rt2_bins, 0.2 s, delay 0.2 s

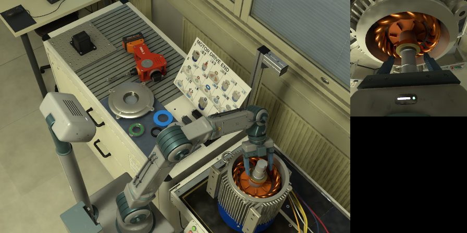R 507 -212 351, -23 -50 -84, 91 -42 0, 82. Base. Camera -273 -620 1798, 38 45 -81, 78 -63 2

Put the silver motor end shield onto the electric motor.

0 129 131 155 128 128 128 65 128 128 128
